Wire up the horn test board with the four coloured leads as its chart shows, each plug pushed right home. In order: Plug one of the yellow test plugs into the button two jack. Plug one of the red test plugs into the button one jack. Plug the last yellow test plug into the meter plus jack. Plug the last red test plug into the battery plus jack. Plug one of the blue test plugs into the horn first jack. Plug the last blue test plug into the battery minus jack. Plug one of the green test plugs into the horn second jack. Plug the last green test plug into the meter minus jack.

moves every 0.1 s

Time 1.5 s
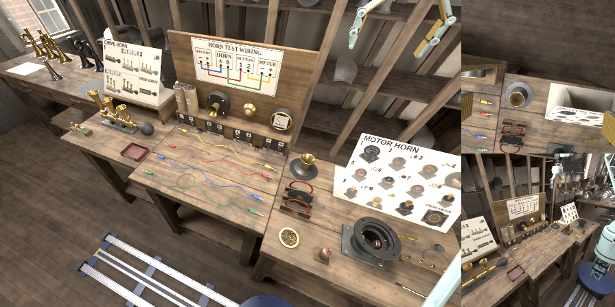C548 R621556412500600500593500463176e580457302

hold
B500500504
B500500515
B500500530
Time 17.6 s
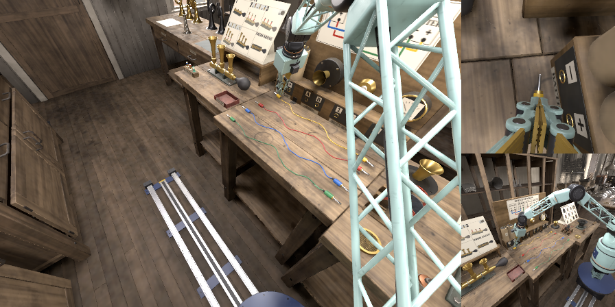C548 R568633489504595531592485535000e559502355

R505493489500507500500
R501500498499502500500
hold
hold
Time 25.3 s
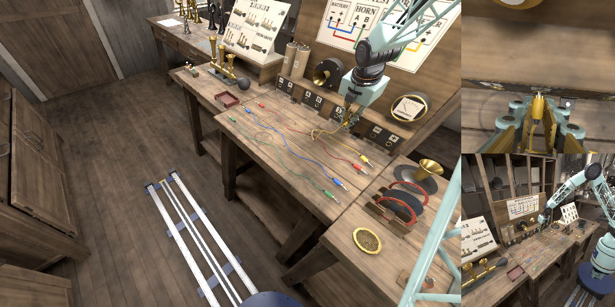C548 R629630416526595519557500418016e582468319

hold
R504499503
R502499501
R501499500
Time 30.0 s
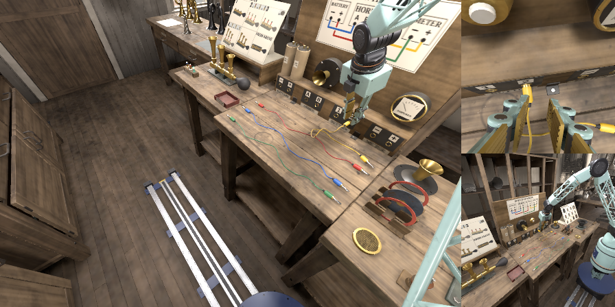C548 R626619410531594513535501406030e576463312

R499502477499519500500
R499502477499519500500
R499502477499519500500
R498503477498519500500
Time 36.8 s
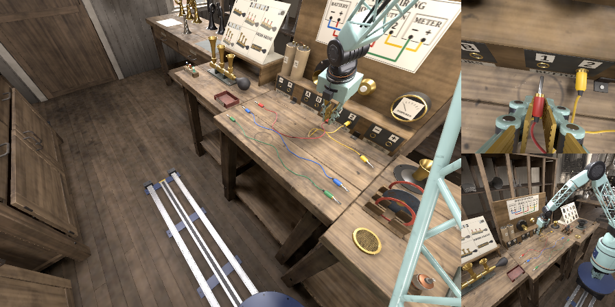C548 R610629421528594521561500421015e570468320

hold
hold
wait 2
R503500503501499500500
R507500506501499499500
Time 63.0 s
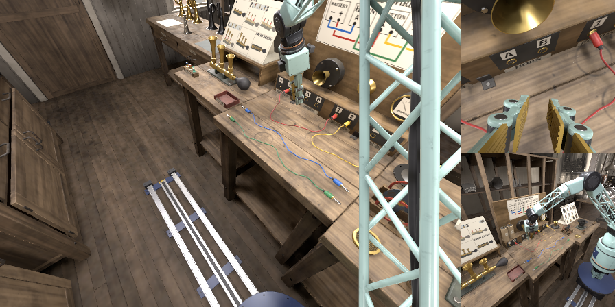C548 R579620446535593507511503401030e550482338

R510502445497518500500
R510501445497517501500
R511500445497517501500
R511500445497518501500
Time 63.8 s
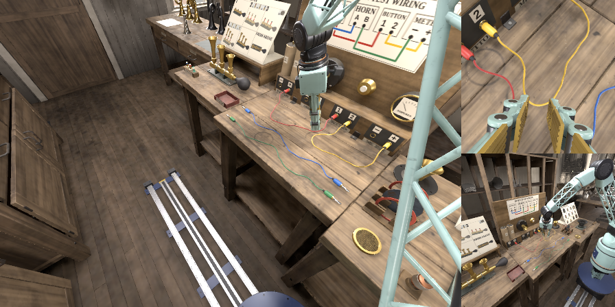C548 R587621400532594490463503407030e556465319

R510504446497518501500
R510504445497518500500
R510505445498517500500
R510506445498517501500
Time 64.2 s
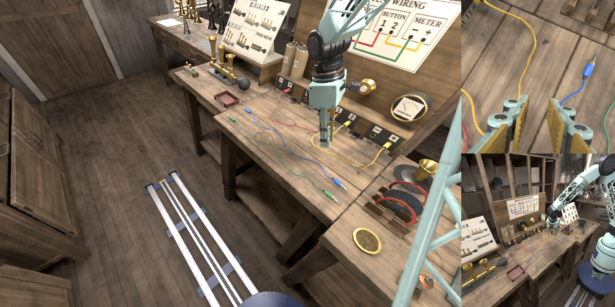C548 R591623377528594482441502419030e559459310

R511507447498517501500
R510507449497516501500
R508506452498515501500
R507506460498513501500
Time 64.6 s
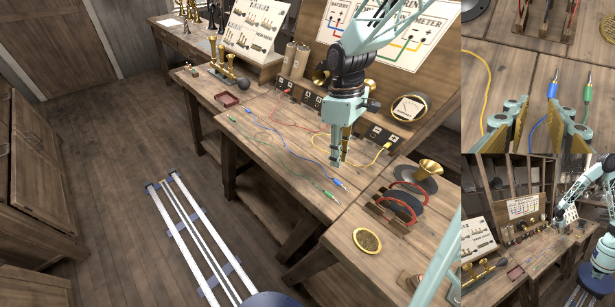C548 R595625355522594476424501435030e564455301

R505504471498510500500
R502502485
hold
hold
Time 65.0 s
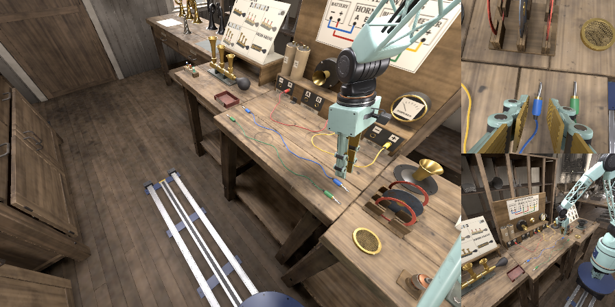C548 R596626347520594474419501442030e566453299

hold
R500511500499501500500
R500520500
R501526500499501500500
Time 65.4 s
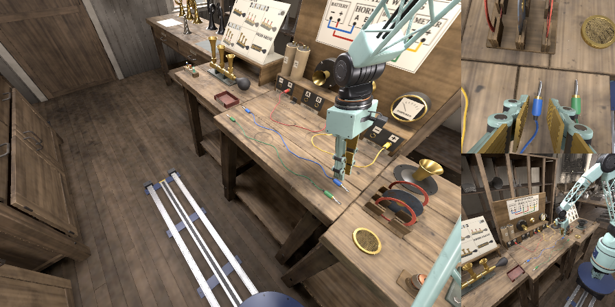C548 R596631347520594472418500442030e567456303

R500524499500501500500
R500521501
R500515500
R500507500
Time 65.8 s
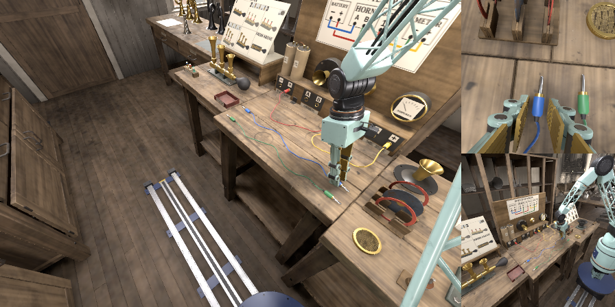C548 R596639348520594471418500443030e568460310

hold
hold
hold
R500500500500500500470
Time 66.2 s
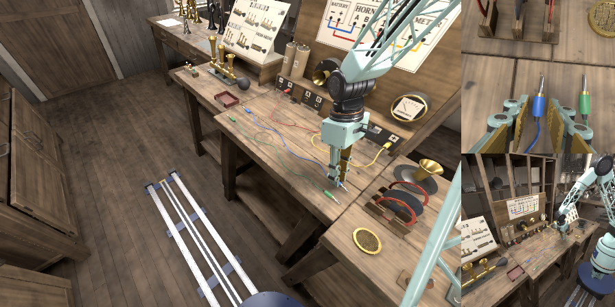C548 R596640348520594472418500443030e568460310

hold
hold
hold
hold
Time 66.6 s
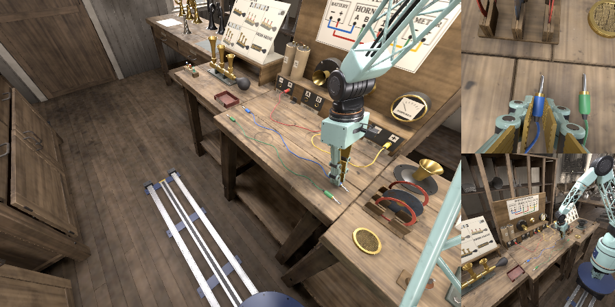C548 R596640348520594472418500443015e568460310

hold
R500498500
R500487500500497500500
R500474502500492500500
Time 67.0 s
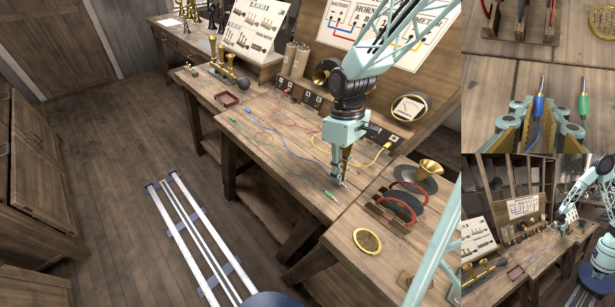C548 R596638347520594472419500442015e568459308

R498467512500487500500
R497470524500483500500
R495478536499482500500
R494486544499481499500
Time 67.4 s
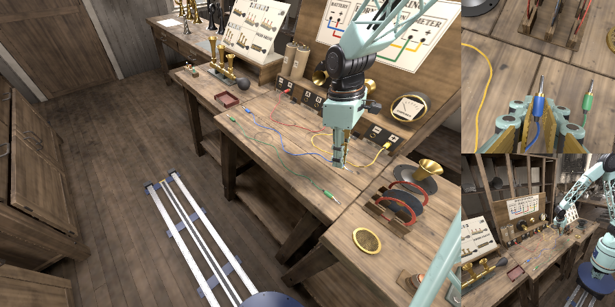C548 R595626357525594478434500425015e563455302

R493491549500481499500
R492492549501480500500
R493493549501480500500
R493494549502480500500
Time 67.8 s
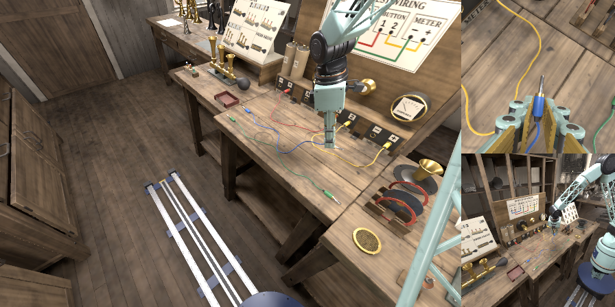C548 R592622377530594484457498410015e559458308

R493497549502480500500
R493498548502480500500
R493499549502480500500
R493500549502481500500
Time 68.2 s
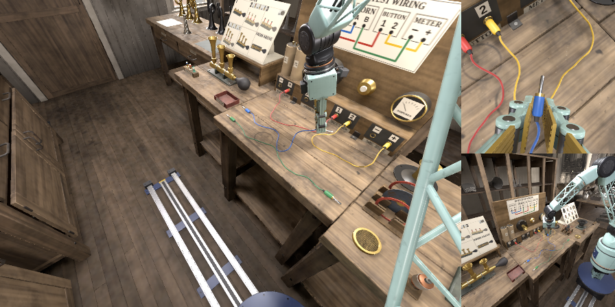C548 R589620400533594494488498401015e556463315

R493501549502481500500
R493502549503480500500
R493502549503480500500
R493503548503480500500
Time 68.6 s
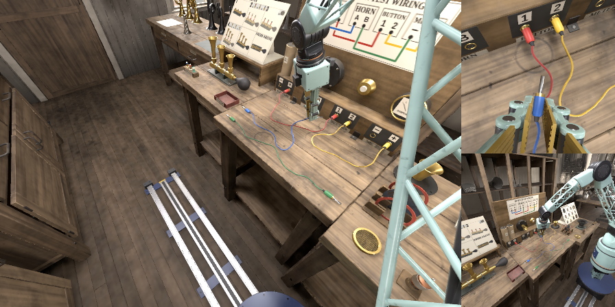C548 R586621420533594503516498401015e555468323

R493505549502480500500
R493505549502480500500
R493506549503480500500
R493506548503480500500
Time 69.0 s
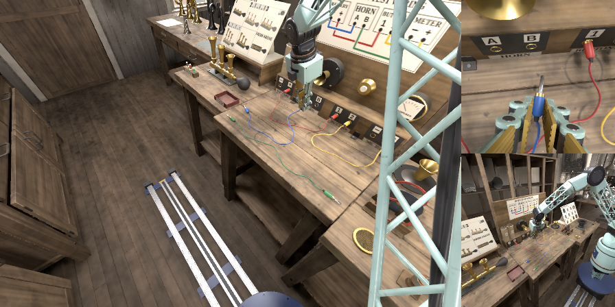C548 R583623440531594512543498410015e554475331

R494508547503481500500
R496510542503483500500
R501514530503489500500
R505517517503494500500
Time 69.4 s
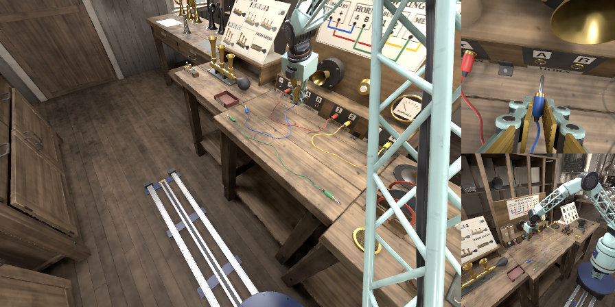C548 R582627455528594519560498420015e555483339

R504513508
hold
hold
R500501500
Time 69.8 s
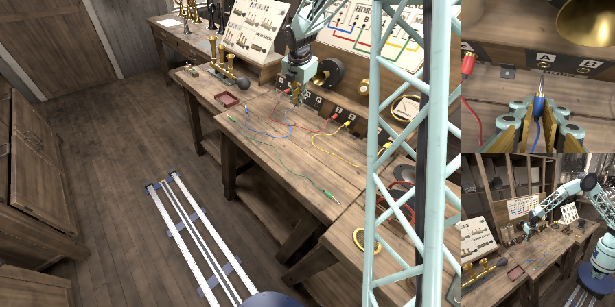C548 R583629456528594521561500421015e556484340

hold
hold
hold
R504500502500499500500
R508500505
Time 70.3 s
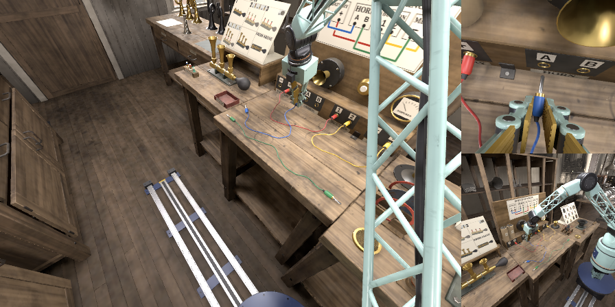C548 R583630456528594521561500421015e556485341

R509500506501499500500
R507500506
R506499505
R506500505
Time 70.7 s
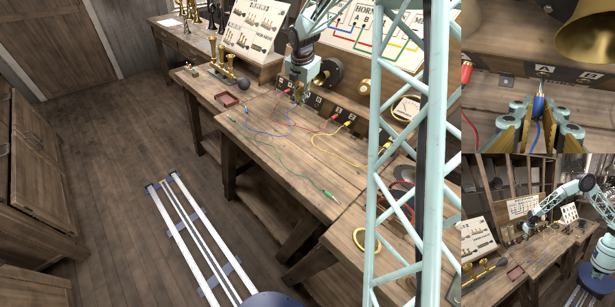C548 R587630459527594522562500421015e558486342

R507500505
R509500506
R510500507
R511500508
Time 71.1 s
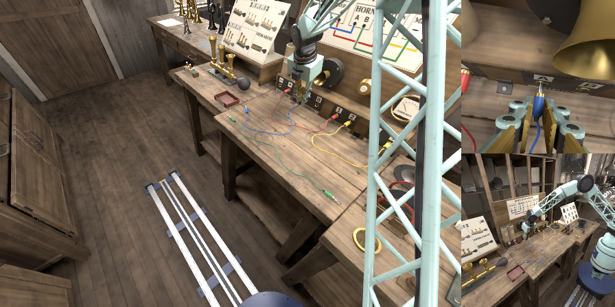C548 R590630461527594522562500422015e560487343

R511500509
R511500509
R510501508
R507500506
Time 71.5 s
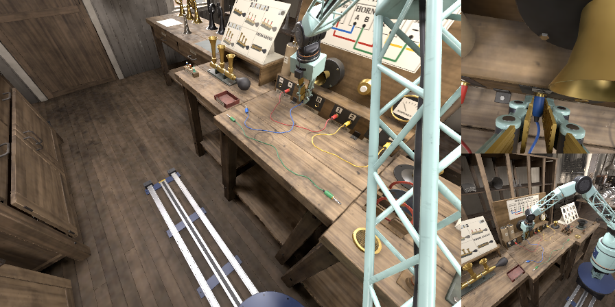C548 R593630464526594521562500421015e562490345

hold
R505500504
R503500503
R502500501
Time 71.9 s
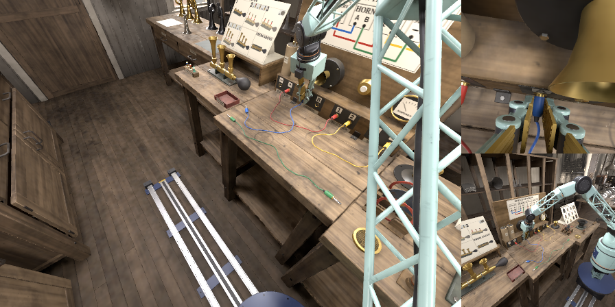C548 R593630464526594521562500421015e562490345

R502500501
hold
R502500502500500499500
hold
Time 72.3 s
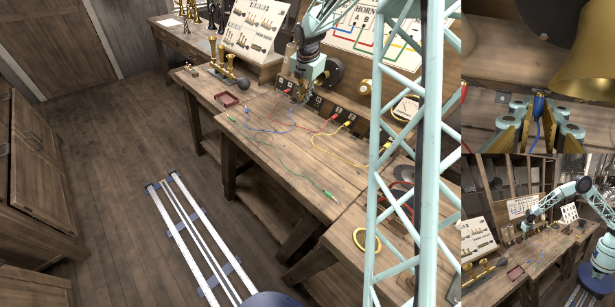C548 R593630464527594522562500422015e562489345

R502500501500500499514
hold
hold
hold
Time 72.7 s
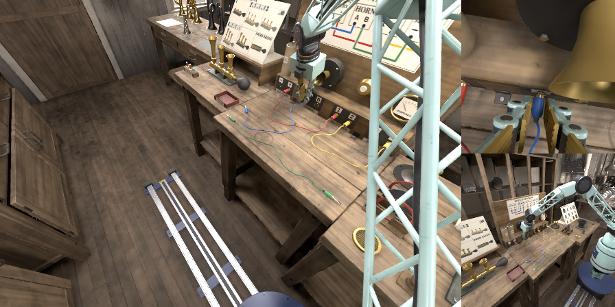C548 R593629464527594521562500422026e562489345

hold
R500500500
R500498500
R496488497500496500500
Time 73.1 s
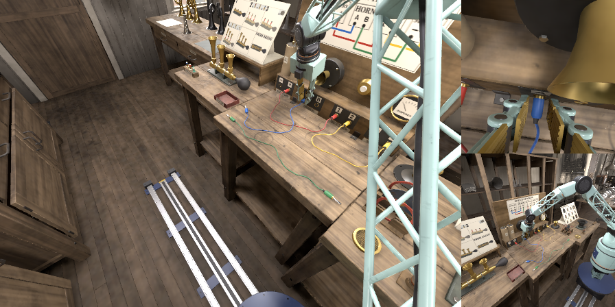C548 R593629464527594522562500422030e561489345

R490476494500492500500
R477472492500487500500
R465479492500484500500
R454491493500482500500
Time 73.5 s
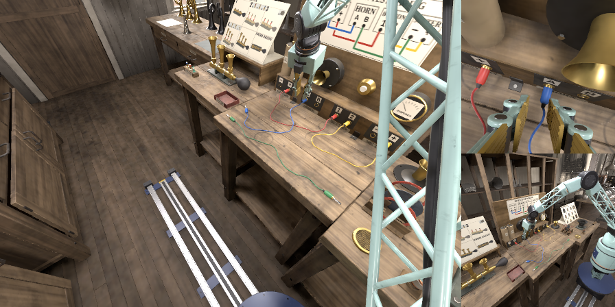C548 R584620461524593527575500434030e558481337

R448500494499482501500
R445505496499482501500
R444503496499482501500
R443501494499481501500
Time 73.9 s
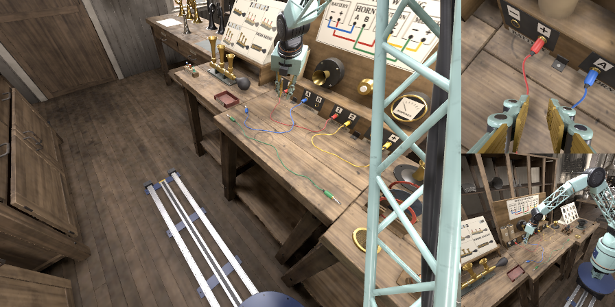C548 R564620459518593531588499453030e549477333

R444503495499481502500
R445505495499481502500
R445506496499482502500
R447509496499483502500
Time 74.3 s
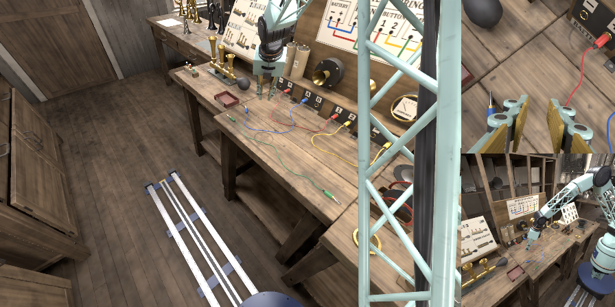C548 R541621457509594534598498479030e541475331

R452511496499484502500
R461511496499486502500
R471509497499490502500
R484505499500494502500
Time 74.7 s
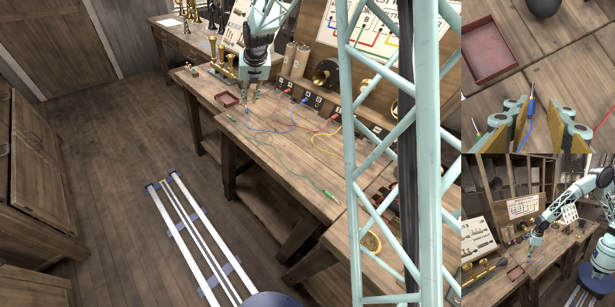C548 R521626455501594534600498501030e534477332

hold
hold
hold
R500511500
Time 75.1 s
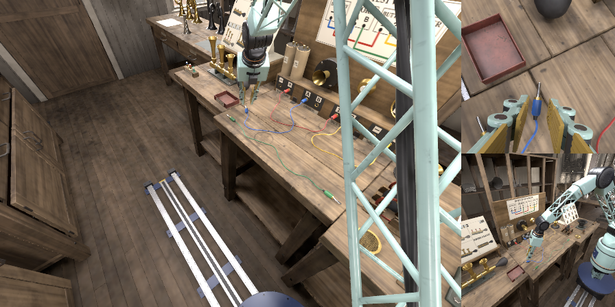C548 R520626455499594534600499503030e535477332

R500521500
R500527501
R500524500
R500520499
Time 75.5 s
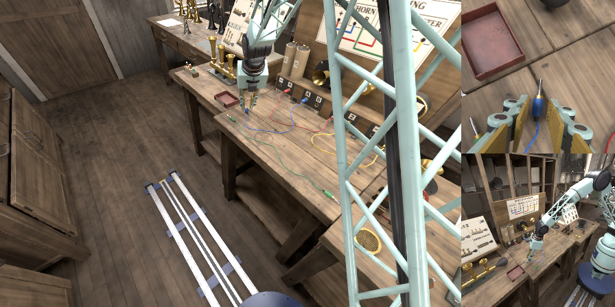C548 R520636455499594534600500503030e534481336

R500516500
R500508500
R500503500
hold
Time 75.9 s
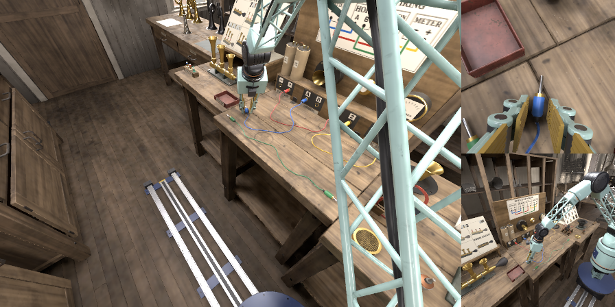C548 R520640455499594534600500503030e534483338

hold
R500500500500500500470
hold
hold
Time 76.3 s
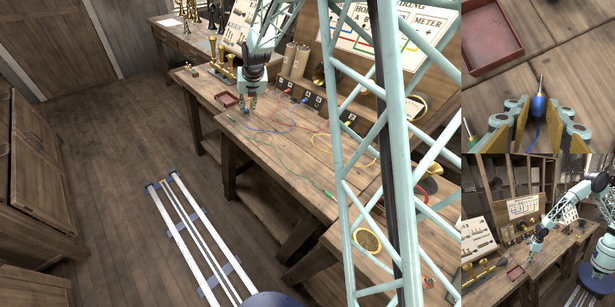C548 R520640455499594534600500503022e534483338

hold
hold
hold
R500498500
R500486500500504500500
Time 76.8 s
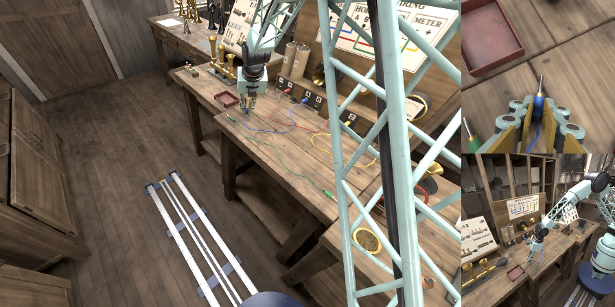C548 R520640455499594534600500503015e534483338

R502472502500509500500
R508465508499514500500
R515470516499517500500
R522479525499519500500
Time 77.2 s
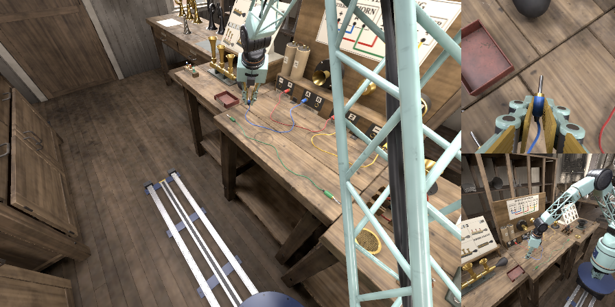C548 R522629457503594534599501488015e534480335

R526485529500520499500
R528492531501520499500
R528494531502520498500
R529497531502520498500
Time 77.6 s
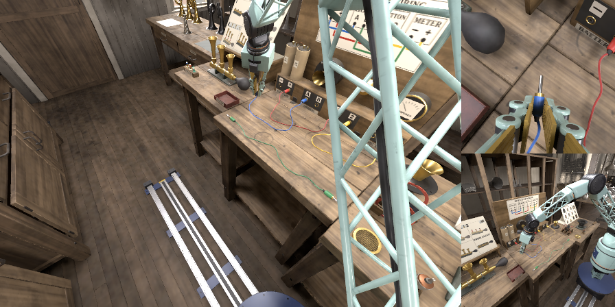C548 R532622469512595530592501460015e536487342

R529500531501520498500
R529503531501520498500
R528507530501520498500
R527509529502519498500
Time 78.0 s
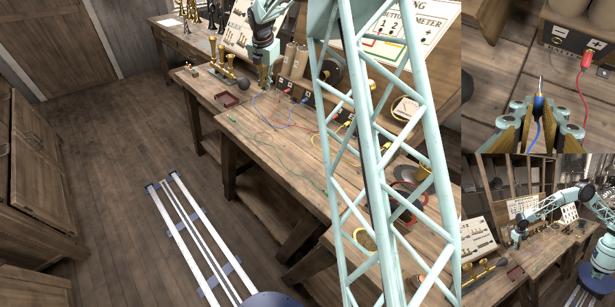C548 R544622482520595524576500435015e538501354

R526511527502517498500
R520516521502511499500
R514520514502505499500
R507514507
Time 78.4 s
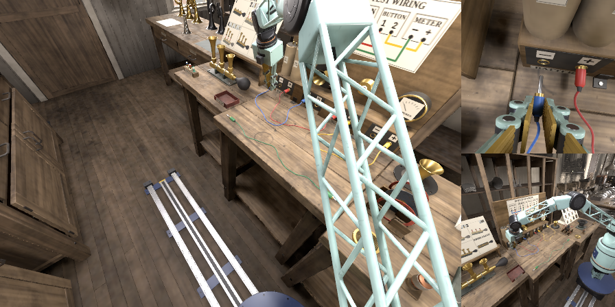C548 R554627492526595519561500421015e541515363

R502505502501500499500
hold
hold
hold
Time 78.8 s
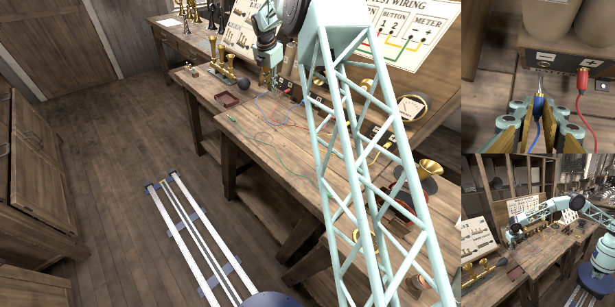C548 R555630493527594520561500421015e541515363

hold
R504500503501501499500
R508500506501502498500
R509501506
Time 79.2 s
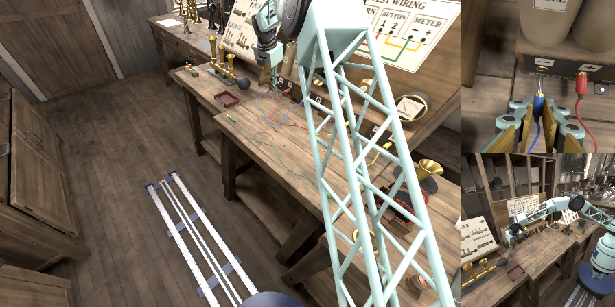C548 R557630494528594521559500419015e541516364

R507501505
R506500505
R506500505
R508500505
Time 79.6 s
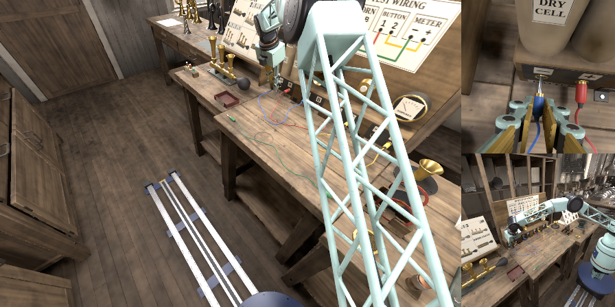C548 R560630496529594521559499420015e542519365

R509500506501500500500
R510500507
R510500508
R511500508
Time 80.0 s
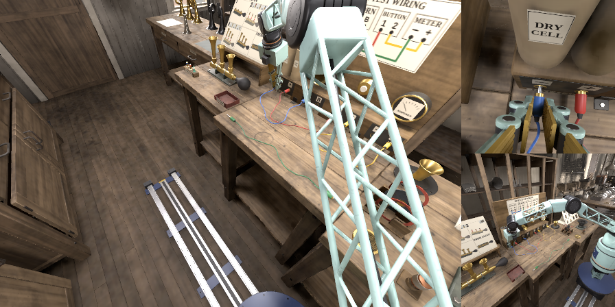C548 R563630499528594520559500420015e545522367

R511500509
R511501509
R508501506
hold
hold
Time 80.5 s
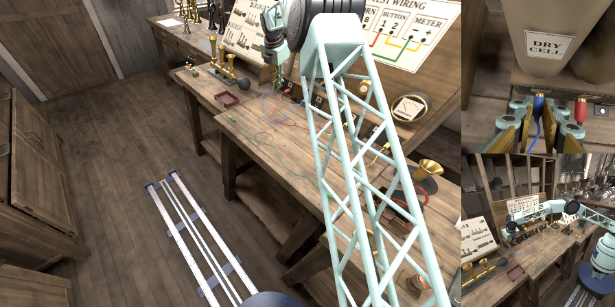C548 R565630500527594520559500419015e546524369

R503501502
R502501501
R502501501
hold
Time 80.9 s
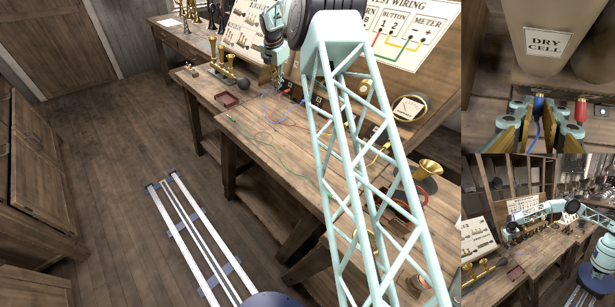C548 R565630500528594521559500420015e546523368

hold
R503500501500500499514
hold
hold
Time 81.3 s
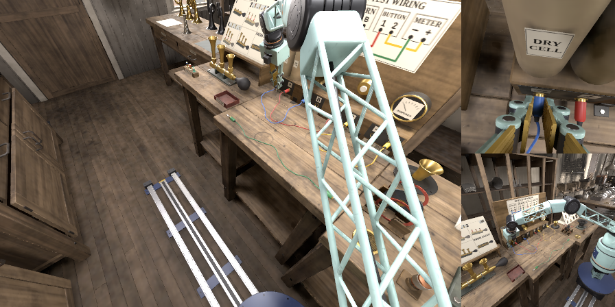C548 R565630500528594521560500420016e546523368

R502501501
hold
R499500500
R498493498500498500500
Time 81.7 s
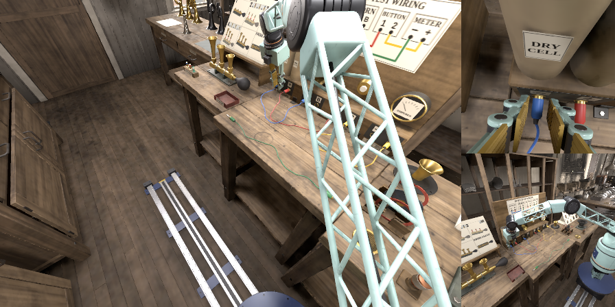C548 R565630501529593521560500420030e546524368

R494482496500495500500
R488473491500490500500
R482474485500486500500
R479482480500483500500
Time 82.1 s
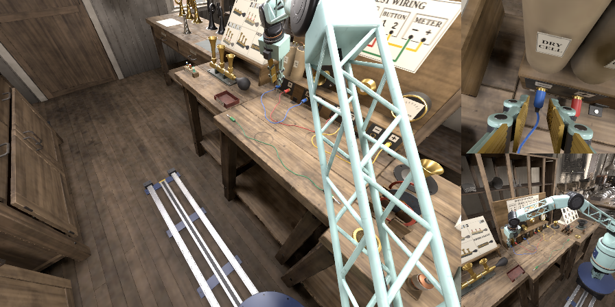C548 R561621497526593525570500428030e544512362

R476492476500482501500
R475500474499482501500
R475502473499482501500
R475502474498482501500
